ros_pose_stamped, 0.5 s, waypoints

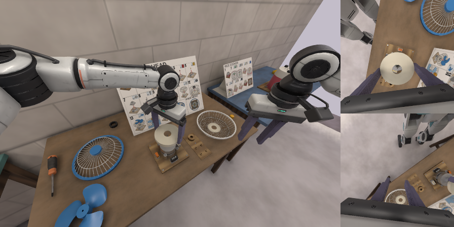R 380 -301 228, 0 0 -100, 28 96 0, 53. L 461 -4 163, 0 1 -100, 61 79 0, 115. Base. Camera 153 -4 571, 73 -3 -68, -4 -100 0
right_pose: {position: {x: 0.3800, y: -0.3006, z: 0.2281}, orientation: {x: 0.141, y: 0.990, z: 0.001, w: 0.000}}
right_gripper: {position: 0.0527}
left_pose: {position: {x: 0.4614, y: -0.0039, z: 0.1628}, orientation: {x: -0.324, y: -0.946, z: -0.002, w: 0.003}}
left_gripper: {position: 0.1150}
base: {forward: 0.0000, left: 0.0000, turn_left: 0.000}

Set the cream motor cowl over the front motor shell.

right_pose: {position: {x: 0.3798, y: -0.3000, z: 0.2280}, orientation: {x: 0.141, y: 0.990, z: 0.002, w: 0.000}}
left_pose: {position: {x: 0.4624, y: -0.0038, z: 0.1162}, orientation: {x: -0.323, y: -0.946, z: -0.001, w: -0.002}}
left_gripper: {position: 0.1050}
